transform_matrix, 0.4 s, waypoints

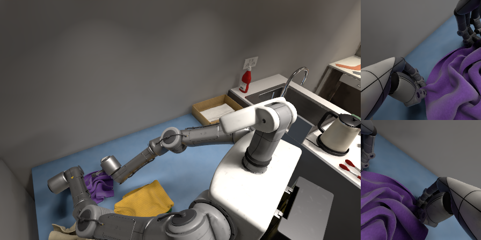R 749 73 17, 4 -1 -100, 91 -41 4, 2, tips 18 45 132, 25 63 135, 6 64 135, -11 60 132. L 819 241 17, 3 -2 -100, -87 50 -4, 0, tips 18 -47 132, 25 -64 135, 6 -64 135, -11 -59 132. Base. Camera 11 431 1081, 44 -62 -66, -79 -62 5
right matrix: 0.413 0.910 0.040 0.749 0.911 -0.413 -0.015 0.073 0.003 0.042 -0.999 0.017; gripper: 0.002; thumb: 0.018 0.045 0.132; index: 0.025 0.063 0.135; middle: 0.006 0.064 0.135; ring: -0.011 0.060 0.132
left matrix: -0.498 -0.866 0.035 0.819 -0.867 0.498 -0.025 0.241 0.004 -0.042 -0.999 0.017; gripper: 0.000; thumb: 0.018 -0.047 0.132; index: 0.025 -0.064 0.135; middle: 0.006 -0.064 0.135; ring: -0.011 -0.059 0.132
base: 0.000 0.000 0.000

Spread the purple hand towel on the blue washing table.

right matrix: 0.413 0.910 0.034 0.749 0.911 -0.413 -0.013 0.074 0.002 0.036 -0.999 0.022; gripper: 0.000; thumb: 0.020 0.065 0.123; index: 0.023 0.050 0.130; middle: 0.006 0.056 0.132; ring: -0.011 0.058 0.131
left matrix: -0.498 -0.867 0.028 0.818 -0.867 0.498 -0.020 0.243 0.003 -0.034 -0.999 0.020; thumb: 0.019 -0.065 0.124; index: 0.023 -0.048 0.130; middle: 0.006 -0.056 0.132
